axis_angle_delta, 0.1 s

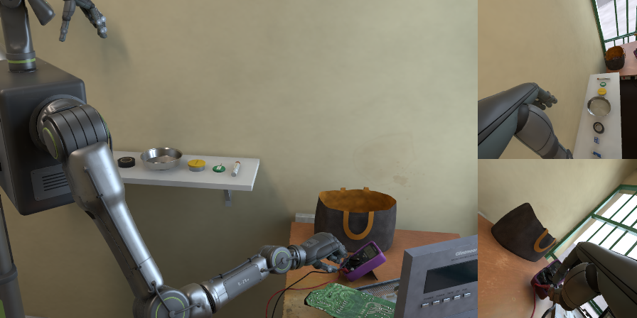R 718 -447 72, 64 -20 -74, 77 7 64, 2, tips 18 38 148, 20 65 148, 8 52 88, -12 48 78, -25 47 71. L 339 367 661, 0 0 -100, -100 0 0, 114, tips 18 13 147, 25 -124 148, 5 -124 149, -15 -125 145, -33 -123 122. Camera -229 -1247 889, 55 74 -38, 80 -60 0

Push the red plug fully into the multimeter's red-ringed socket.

right position: -2.9 1.0 4.7; rotation: -0.64 0.56 0.52 0.1; gripper: 1.5; thumb: 0.0 -0.8 0.0; index: -0.2 1.5 0.1; middle: 0.0 0.0 0.0; ring: 0.0 0.0 0.0; little: 0.0 0.0 0.0
left position: -0.3 0.2 0.0; rotation: -0.69 -0.51 0.52 0.1
